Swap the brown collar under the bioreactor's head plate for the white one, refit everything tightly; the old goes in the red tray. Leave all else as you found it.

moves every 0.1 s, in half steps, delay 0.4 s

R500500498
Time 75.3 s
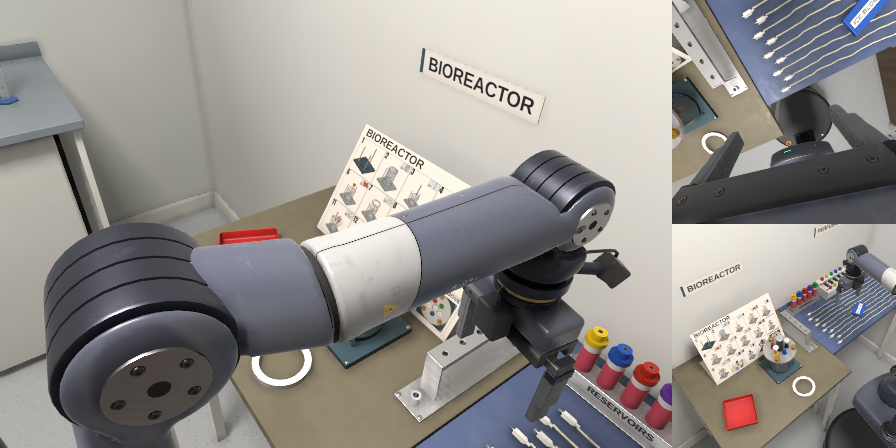C536 R548613344501600500541500409110e472553306

hold
Re500492500
Re500484500
Re500478500
Re500474500
R498502498e502468502
Re502464502
Re504462502
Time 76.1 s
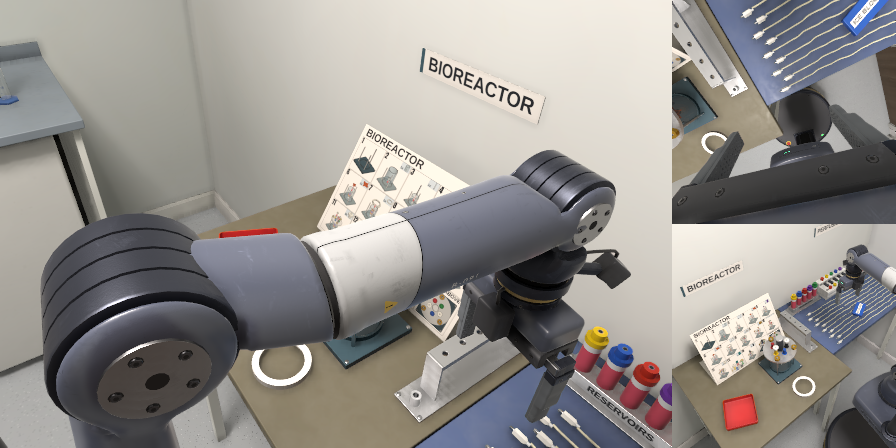C536 R548613343501600500541500409110e472551306

Re504460504
Re506460503
Re506460503
Re506464503
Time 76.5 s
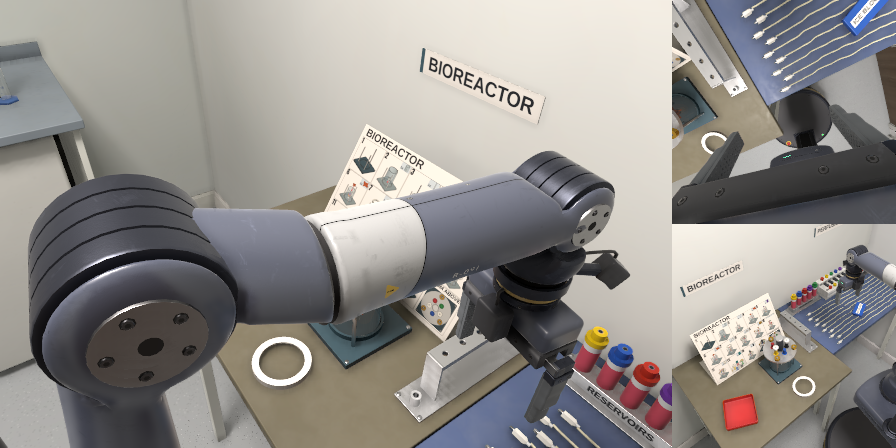C536 R548613344501600500541500409110e473542307

R498498498e506468503
Re506472503
R500496498e504476504
Re504484502
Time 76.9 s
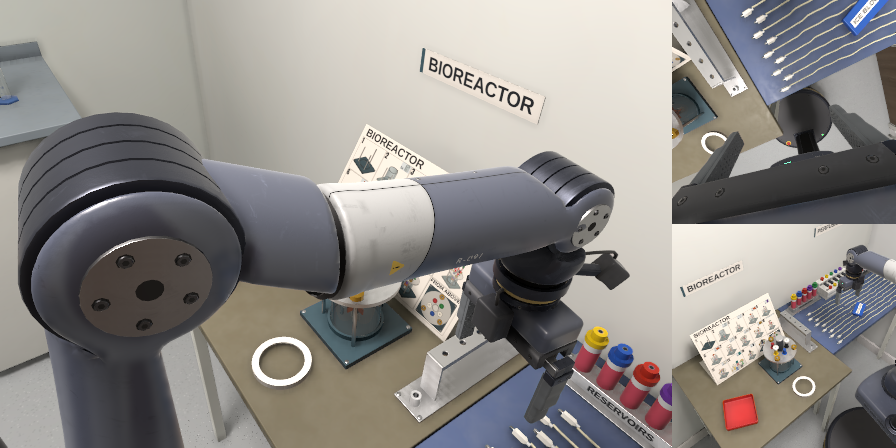C536 R548613344501600500541500409110e474536307

hold
hold
hold
hold
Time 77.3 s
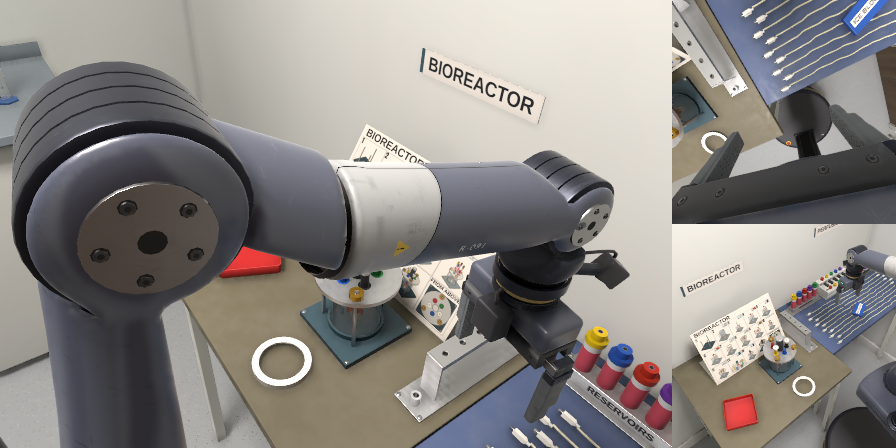C536 R548613344501600500541500409110e475529308

B499502500
B497511500
B493525500
B490538500
B487549500
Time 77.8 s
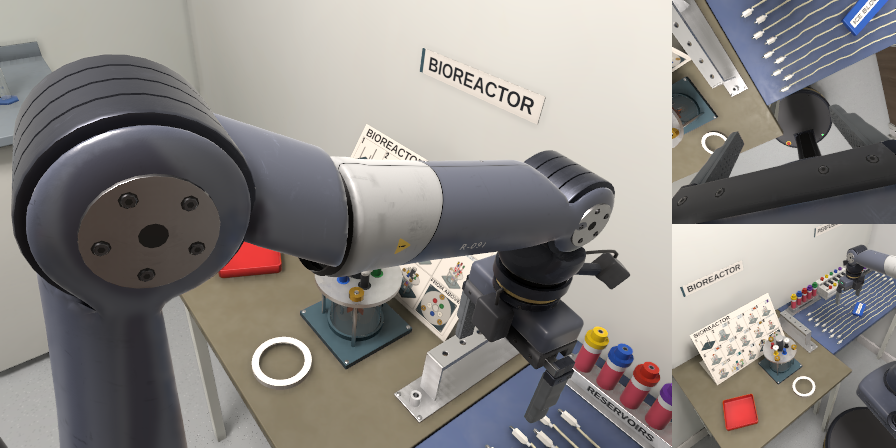C536 R548613344501600500541500409110e475529308

B485553500
B485553500
B487546500
B490536500
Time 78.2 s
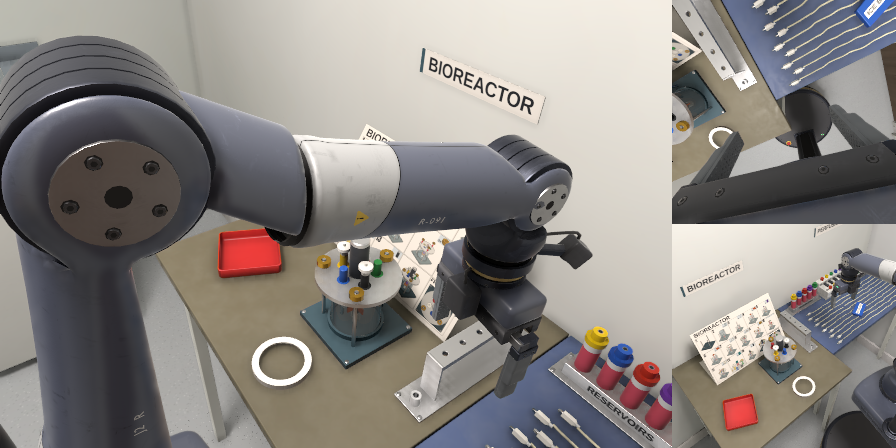C536 R538613356501600500541500409110e465529320

B494523500
B498510500
B503510500
B507521500
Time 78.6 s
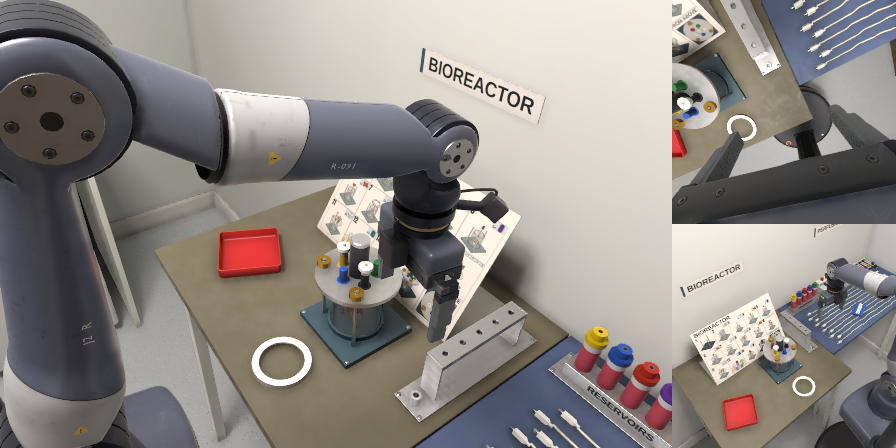C536 R524613372501600500541499409110e452529336

B512536500
B515547500
B517553500
B517556499
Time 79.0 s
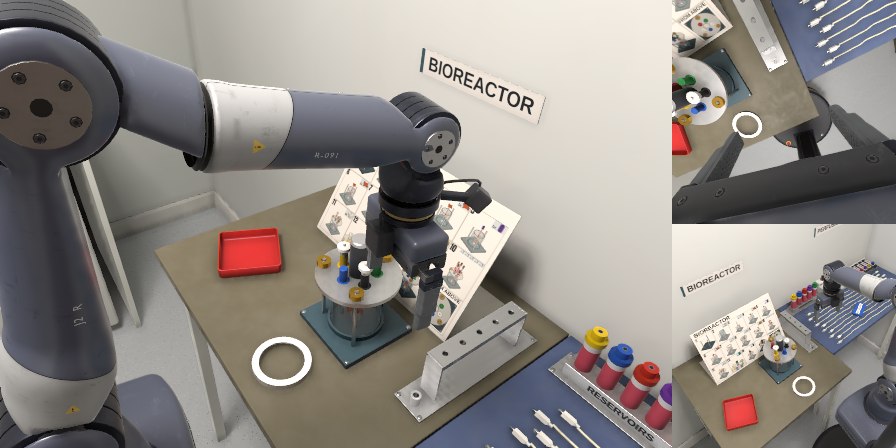C536 R523613375501600500541500409110e450529339

B517555499
B516550500
B514541500
B510530500
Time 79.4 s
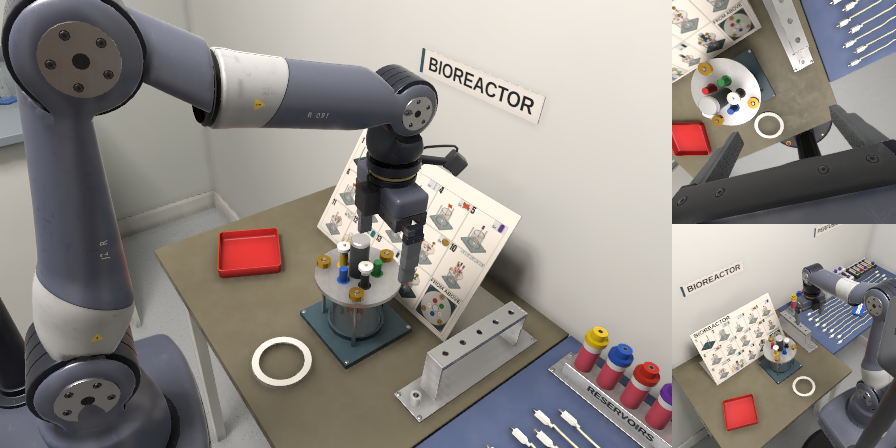C536 R520613398501600500541500409110e448529359

B505517500
hold
hold
hold
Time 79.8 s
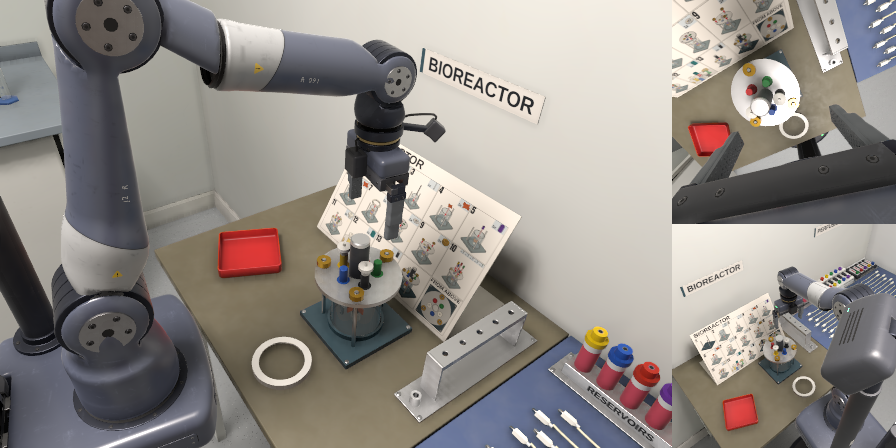C536 R517613420501600500541499409110e445529382

hold
hold
hold
hold
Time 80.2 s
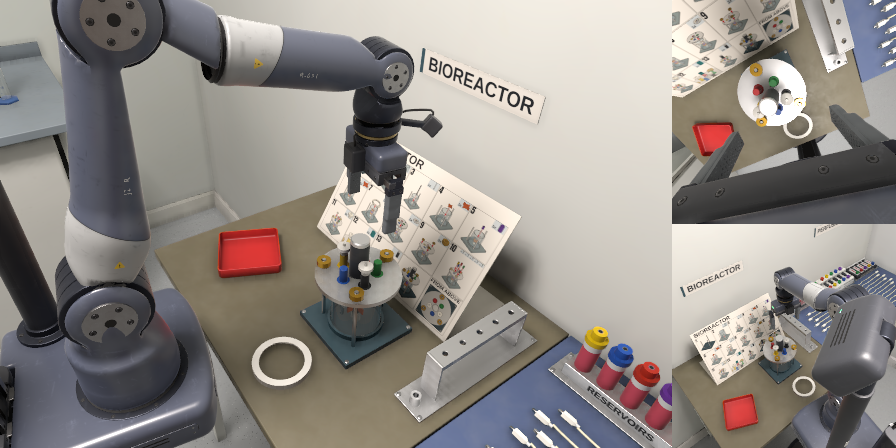C536 R517613421501600500541500409110e445529386

R495520509500494500460
R492540517500486502460
R492548521500484502460
R494544519500484500460
R492542517500486500462
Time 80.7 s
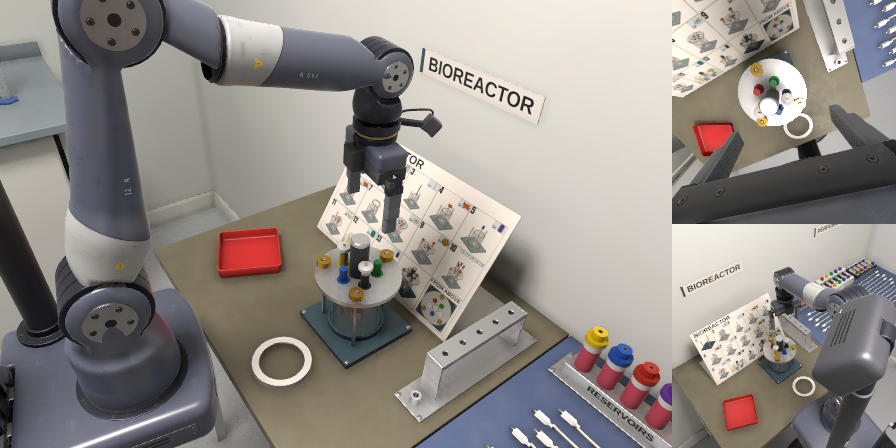C536 R517613422501600500541500409110e445529386

R492536515502488500500
R495520509502492500500
R498506502
hold
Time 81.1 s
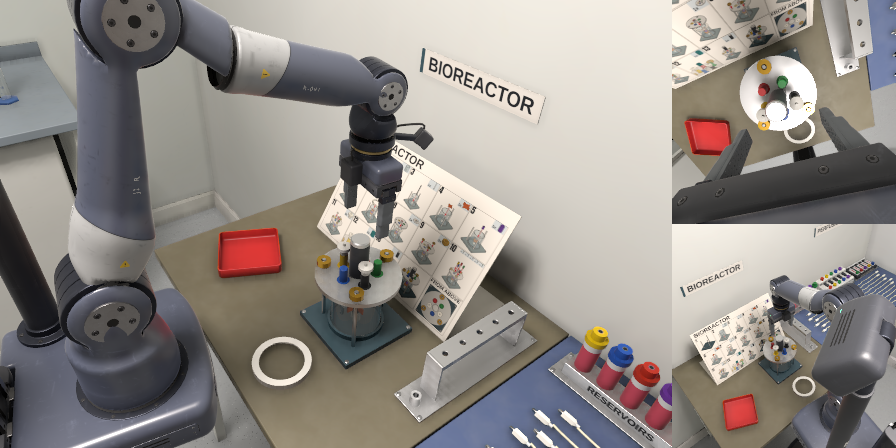C536 R515624427500600500552500415078e449530390

hold
hold
hold
R500498496
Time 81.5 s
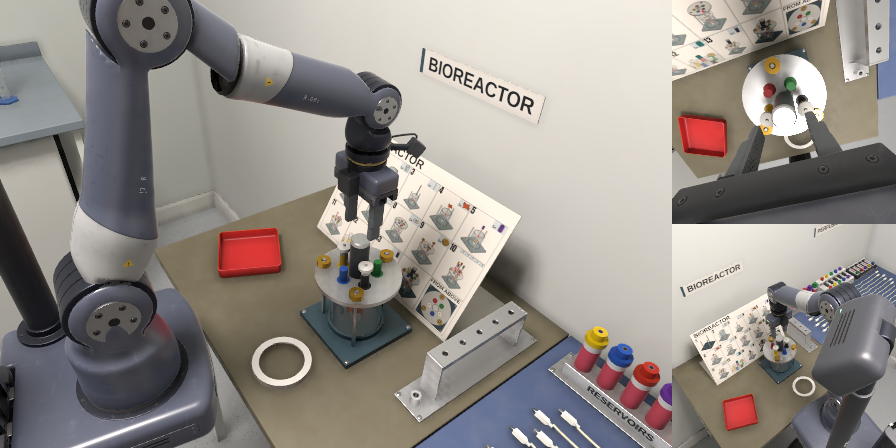C536 R515628429500600500556500417053e450531391

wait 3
R498518500
R498536500
R500542500
R500538498
R500528498
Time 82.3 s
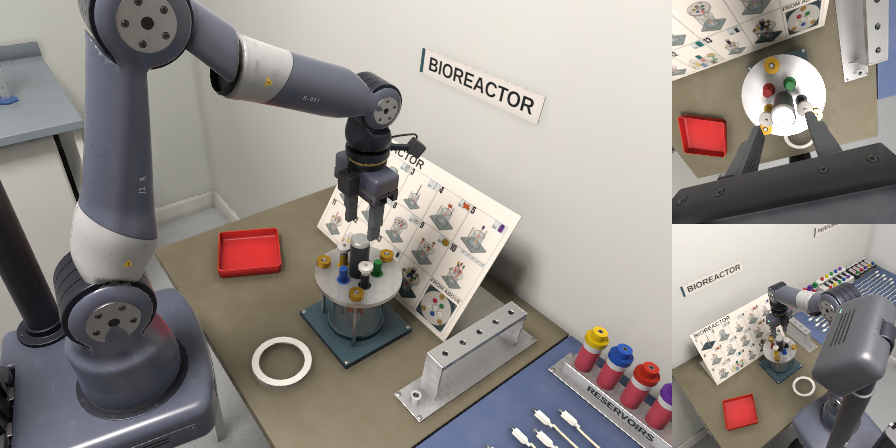C536 R515628428500600500556500417053e450531391

R498518498
R498510498
R500502498
hold
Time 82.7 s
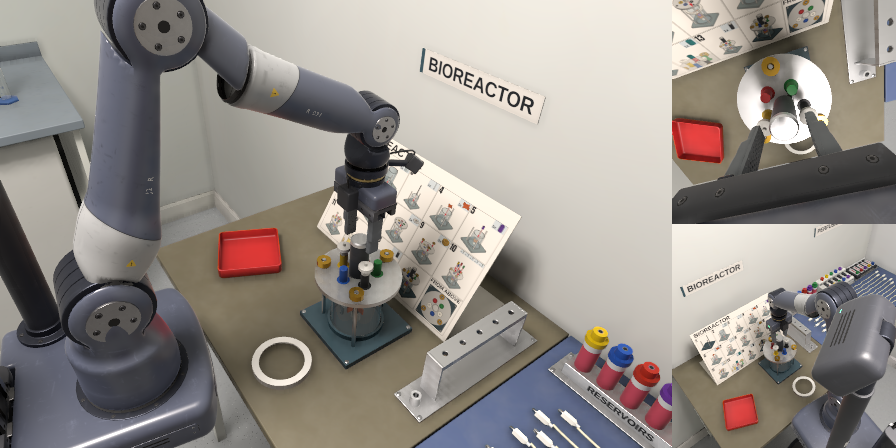C536 R515636429500600500556500417053e453532393

R500498498500500500460
R500498498500500500460
R500498498500500500460
R500500498500500500460
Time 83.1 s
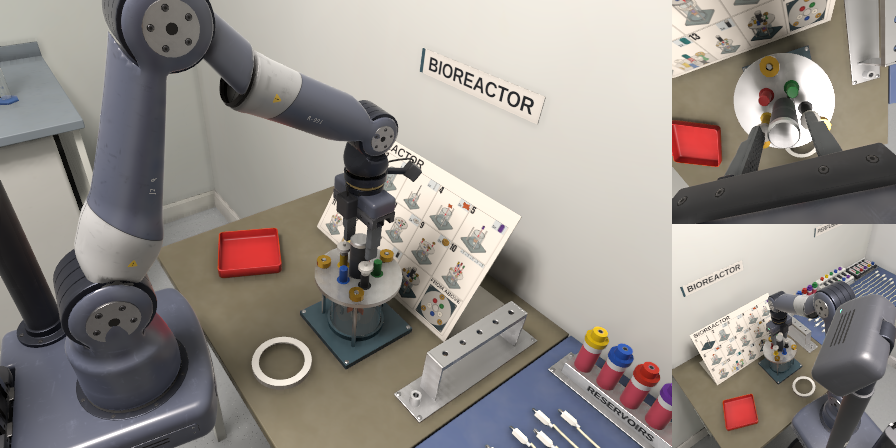C536 R515639429500600500556500417053e454533393

R500500498500500500465
hold
hold
hold
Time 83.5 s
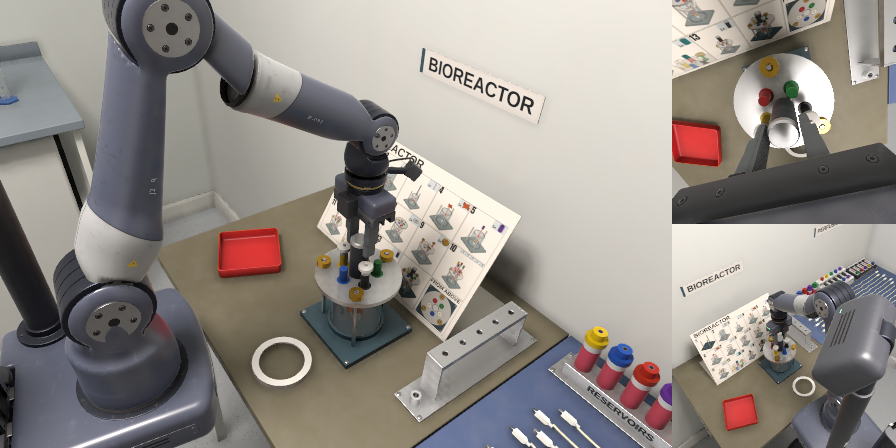C536 R515638429500600500556500417035e454533393

R498488498
R498472498
R500450500
R500430500
R500432498
R497450506
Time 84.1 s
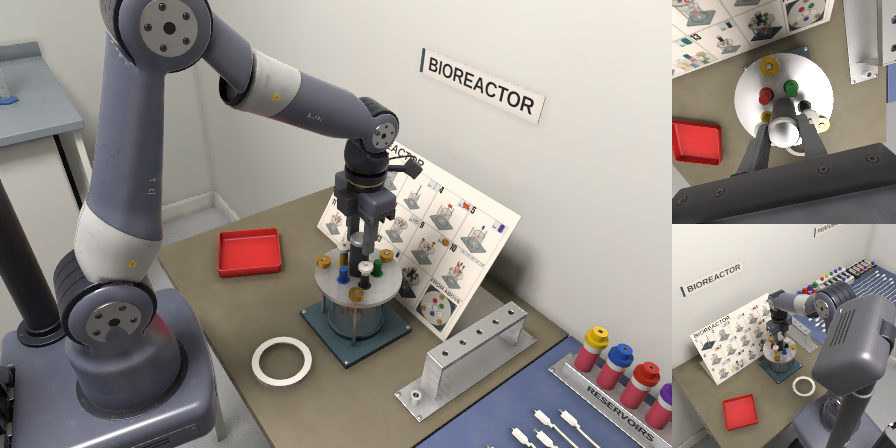C536 R515637428500600500556500417035e454532393

R478476553
R457496600
R450510610
R457518598500500500500
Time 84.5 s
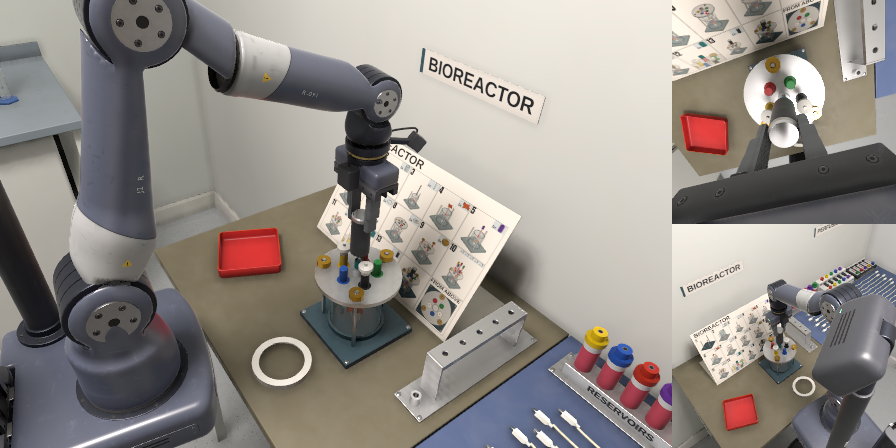C536 R515624429500600500556500417035e449530390

R460528591
R460536589
R463544583
R465552580
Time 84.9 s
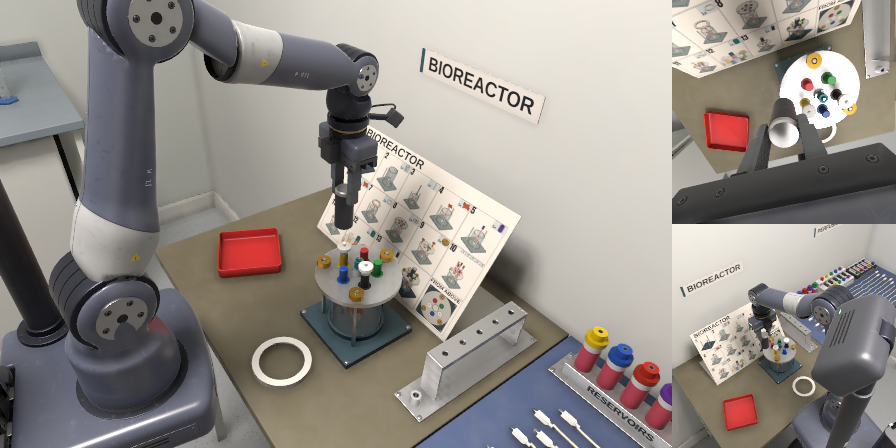C536 R507623448500600500556500417035e448531396

R468562574
R469572566
R474580555
R479586543
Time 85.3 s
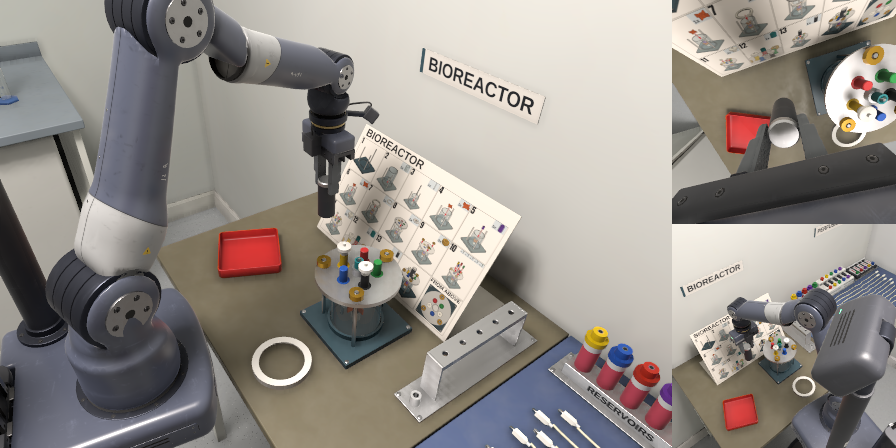C536 R498634470500600499556500417035e452537411

R486592532
R490594521
R493586511
R496570504
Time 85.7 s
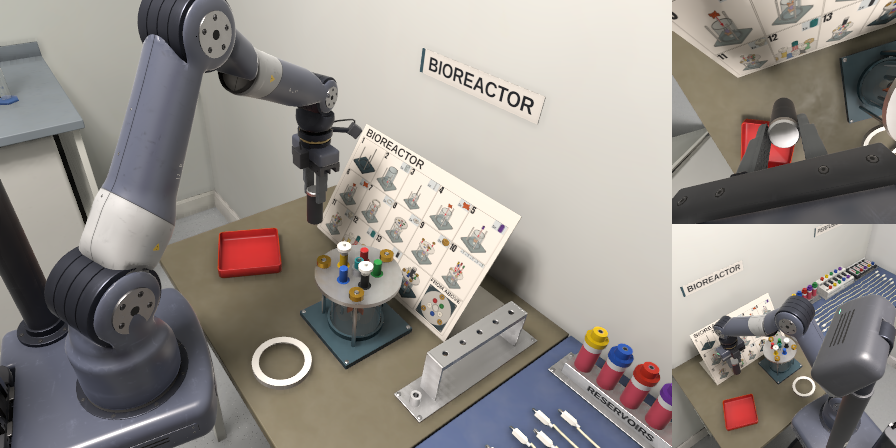C536 R493649482500600500556500417035e454543421

R498544500
R500522498
R500506496
hold
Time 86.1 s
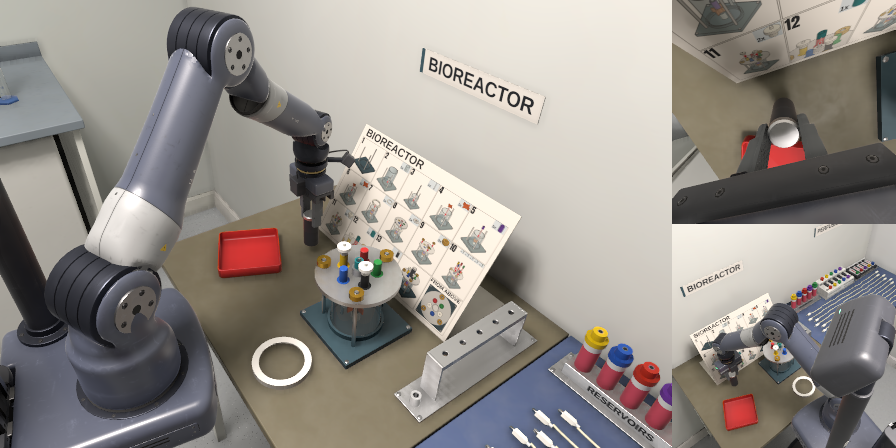C536 R491670487500600500556500417035e459555434

hold
hold
R500498496500500500519
hold
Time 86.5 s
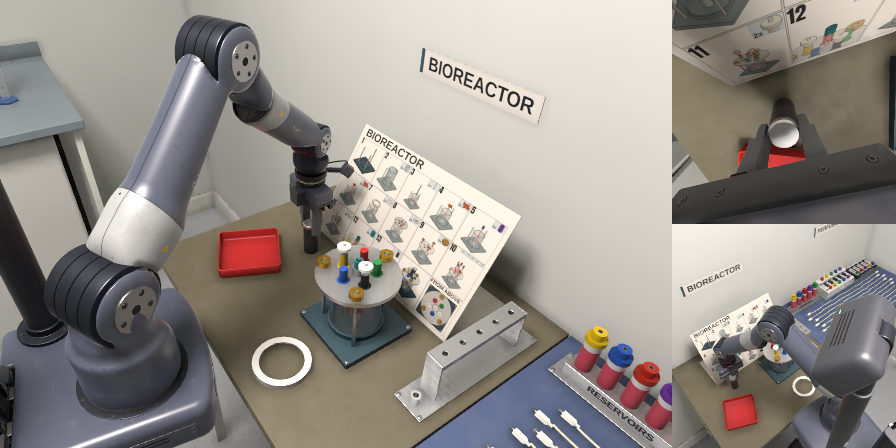C536 R491673487500600500556500417035e460556435

hold
hold
hold
hold
R500468498
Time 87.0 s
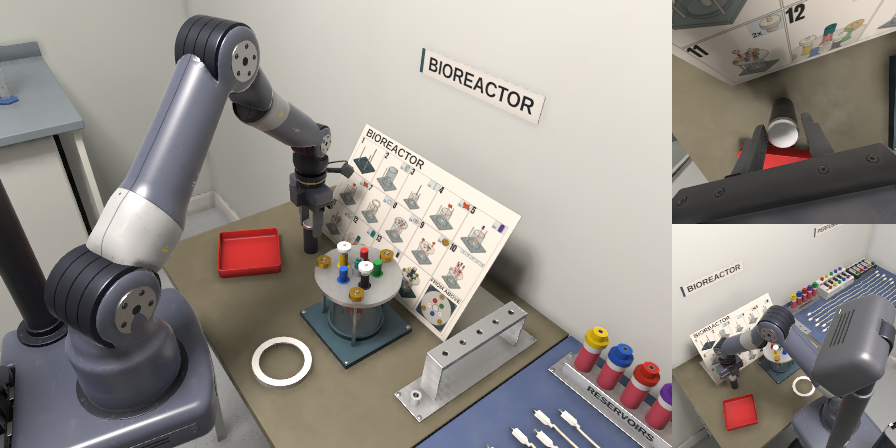C536 R491673487500600500556500417048e460556435

R500438498500498500482
R505416487500492500500
R511410473500486500500
R519412454500482500500
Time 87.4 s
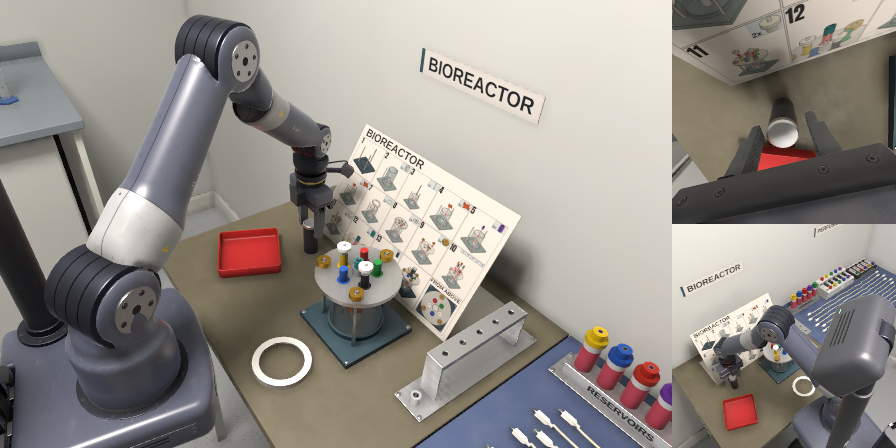C536 R491671487500600500556500417054e459555434

R523422437500480500500
R529436422500480500500
R533450416500482500500
R536460411500482500500
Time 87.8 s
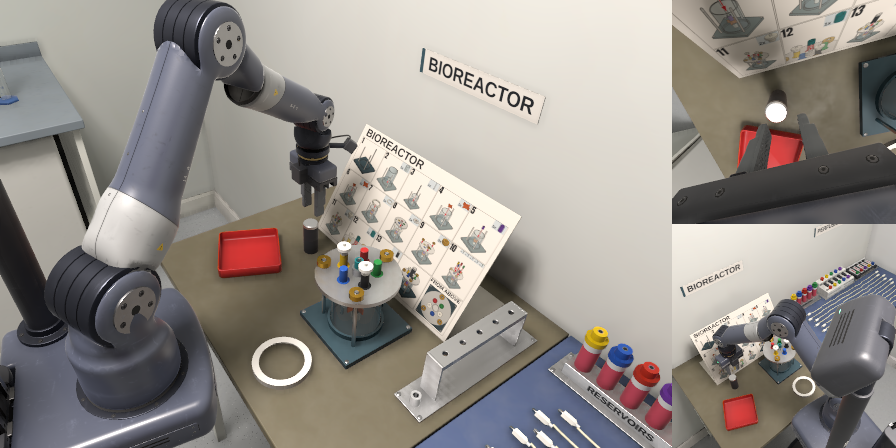C536 R493653482500600500563500422036e456545424

R538466407500482500500
R538474407498482500500
R537480405498482500500
R539484403500482500500
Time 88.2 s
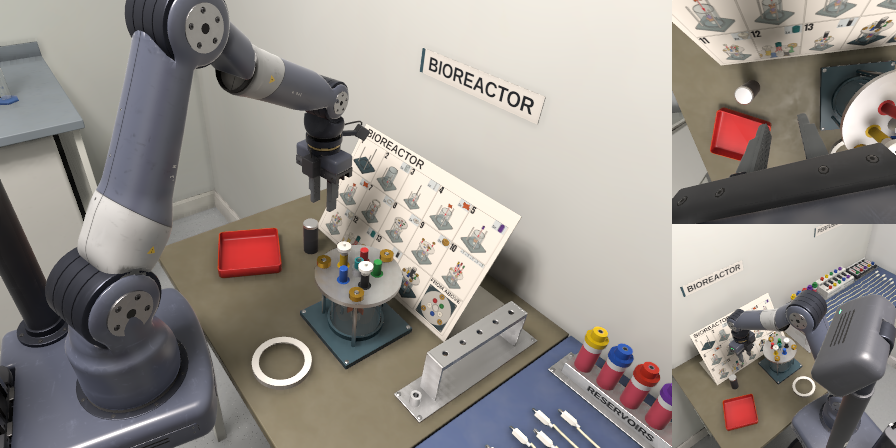C536 R499642466500600501572500431036e454539413

R537488403500482500500
R539494403500482500500
R538498407500482498500
R531506422498482498500
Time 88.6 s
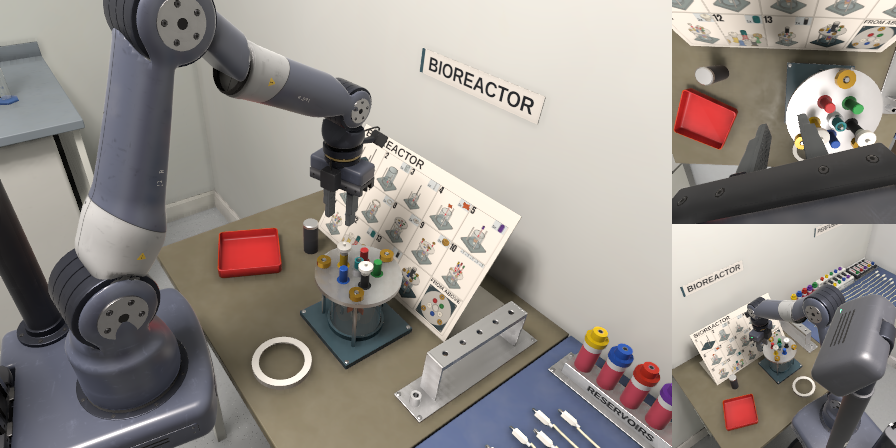C536 R507637446500600500581500442036e453534401

R523508441498482500500
R512508468
hold
hold
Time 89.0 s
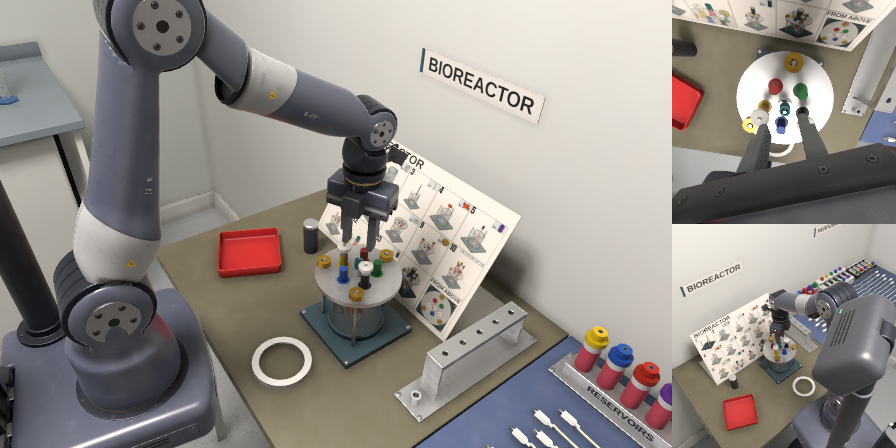C536 R515636426500600501588500453036e453532392

hold
R500518498
R498534498
R498534500
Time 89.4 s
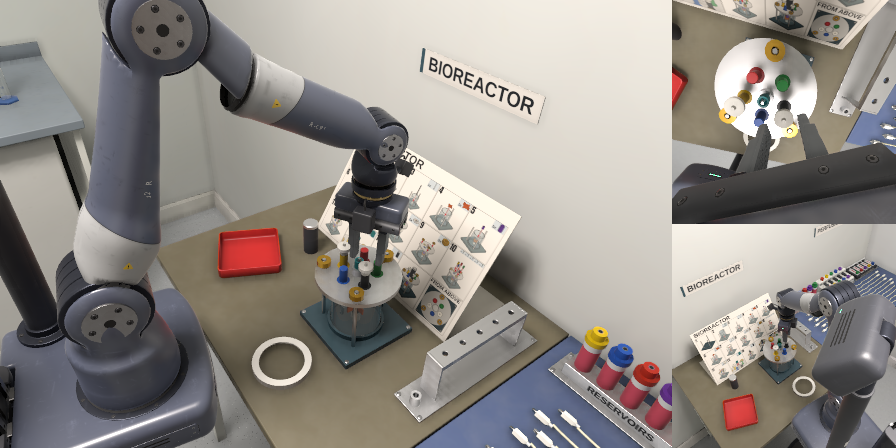C536 R517638420500600500591500459036e454532390

R500520500
R500508498
hold
hold
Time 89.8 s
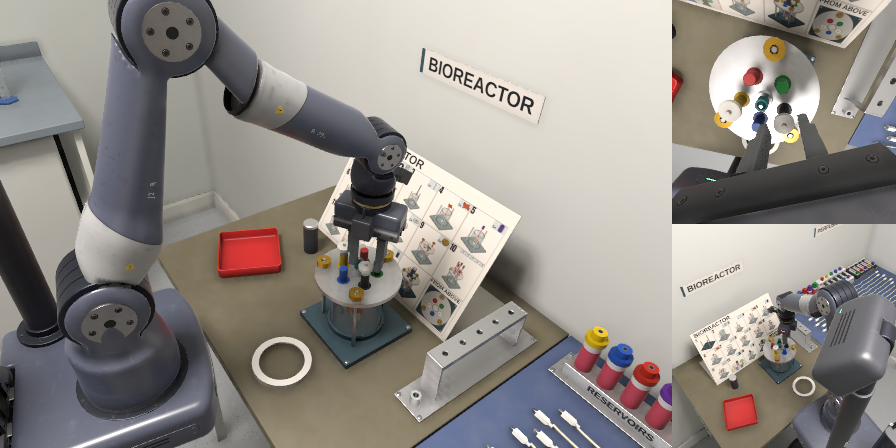C536 R517643420500600500591500459036e457533392

R500500498500498500483
hold
hold
R498498500
hold
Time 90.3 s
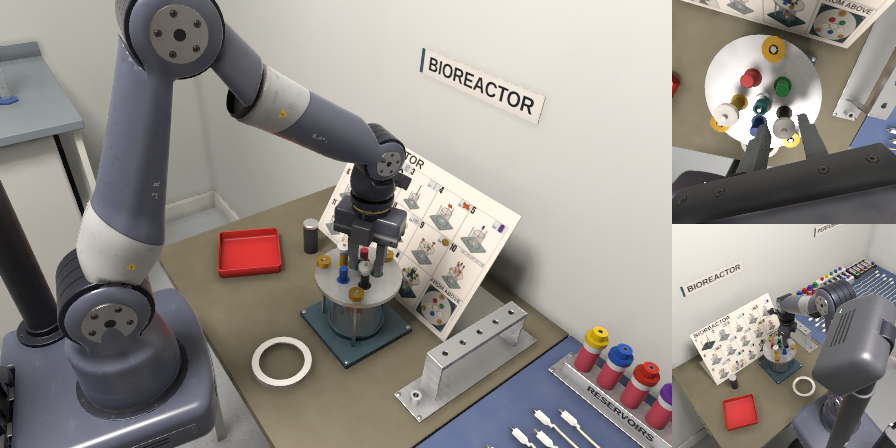C536 R517644420500600500591500459036e458534392

hold
hold
hold
R500488498
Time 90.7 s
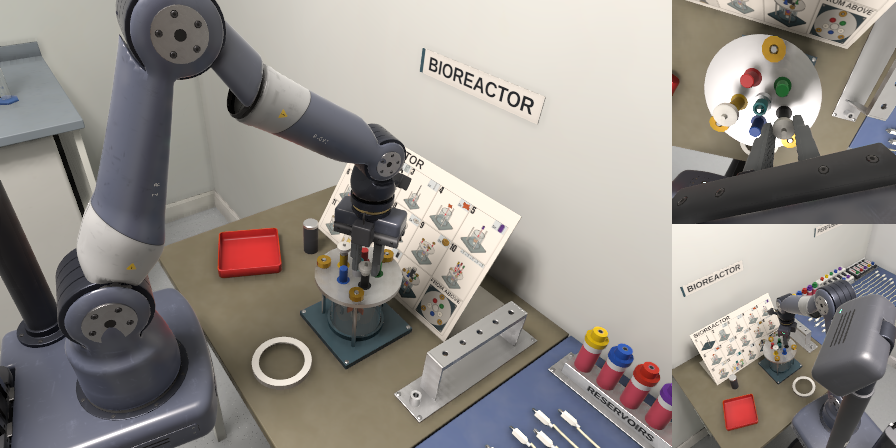C536 R517644420500600500591500460025e458534392

R500472498
R500450498
R504434500500504498500
R526434497500510500500
R554448494500516500500
R584466492500520500500
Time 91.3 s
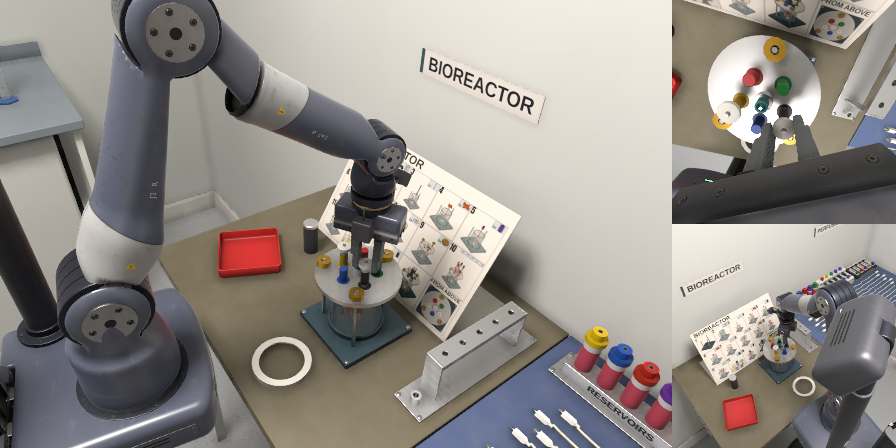C536 R517640420500600500592500460025e455532391

R602478492500522500500
R610488490500522500500
R612496489500522498500
R610502490500520498500
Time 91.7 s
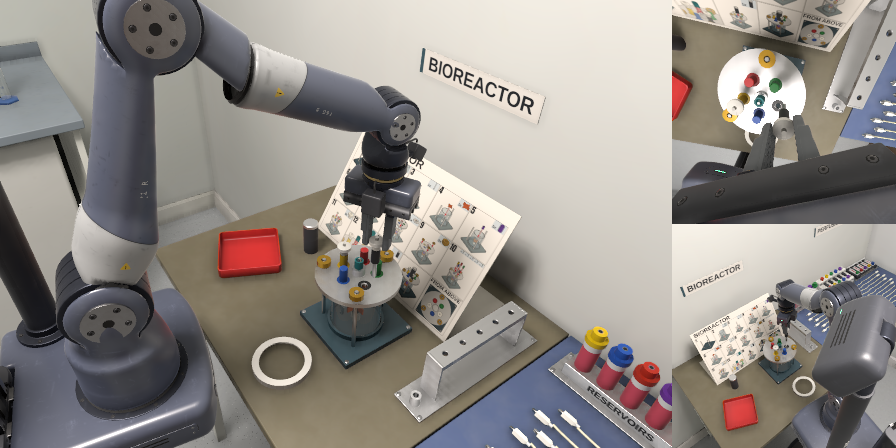C536 R523628420500600500588500453025e454532389

R612508489500520498500
R610516490502520498500
R606524492502520498500
R602538490500522500500
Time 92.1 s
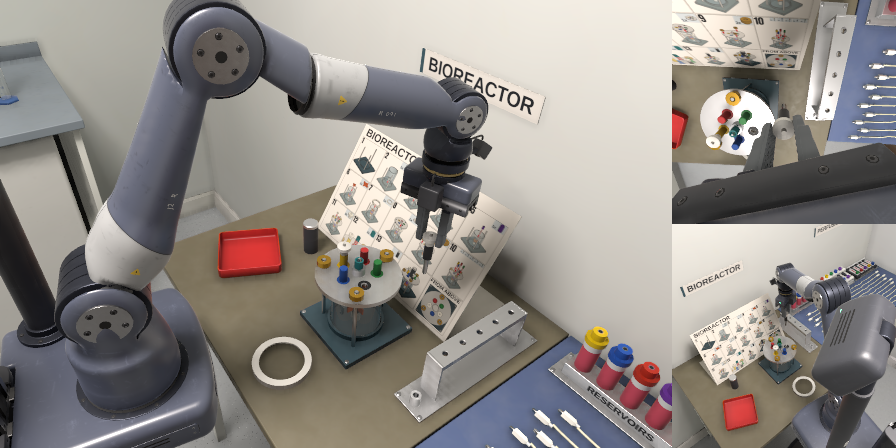C536 R549625417500600500578500438025e475543392

R592548492500522498500
R566556493500520498500
R536552496500518498500
R512532501500512498500
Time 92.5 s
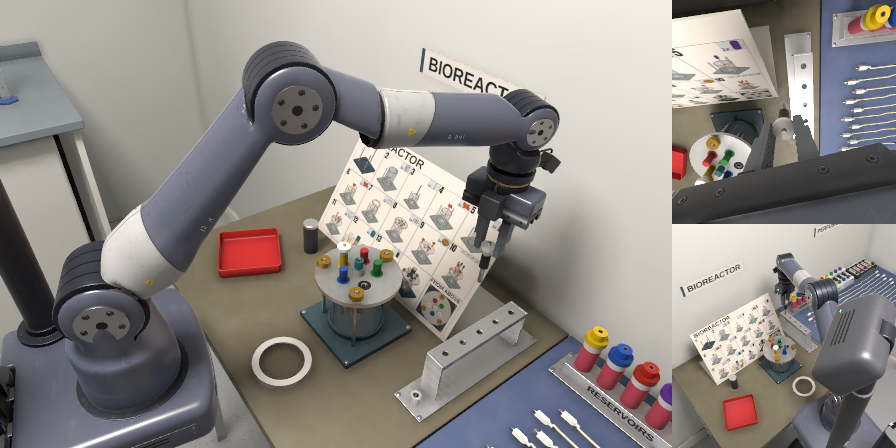C536 R572630415499600500568501427025e495561394

R502508500
hold
hold
hold
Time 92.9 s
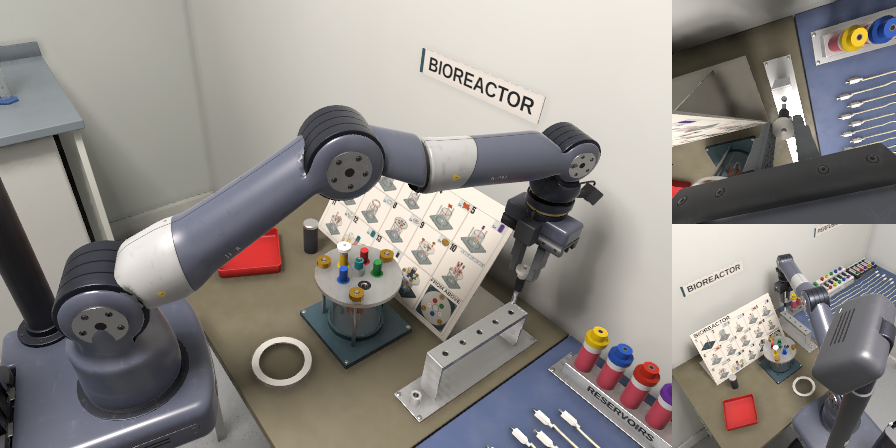C536 R585640414499600500557500418025e503574394

hold
hold
R496498500
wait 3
R498506500
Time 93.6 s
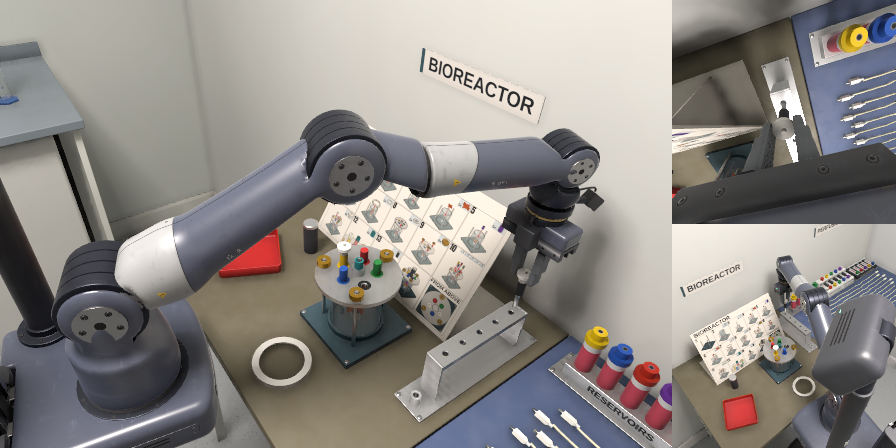C536 R585642414500600500556500417025e503574395

R496512500
R496514498
R498512498
R498514498
R498514500
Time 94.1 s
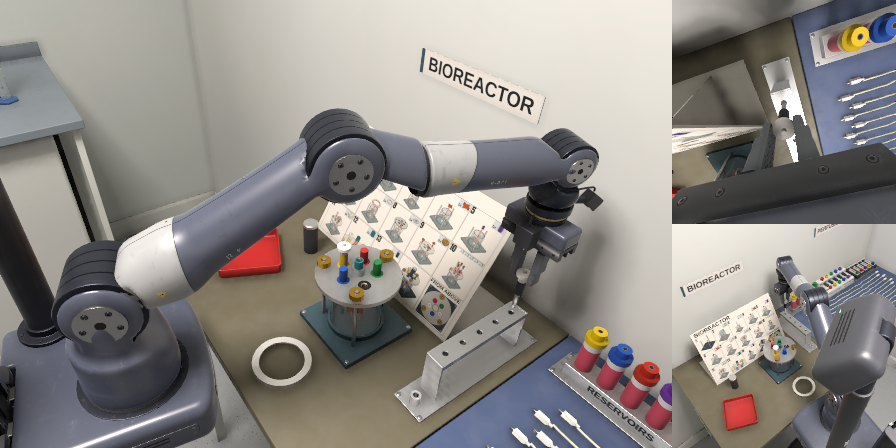C536 R585642414500600500556500417025e503574395

hold
R498500498
R498498498
hold
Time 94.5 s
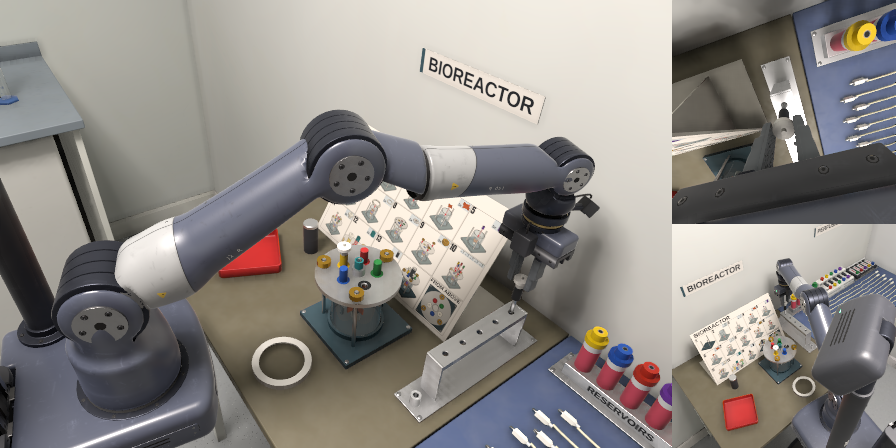C536 R585646414500600500556500417025e503574395

R498502500
R498524500
R498544498
R498540498
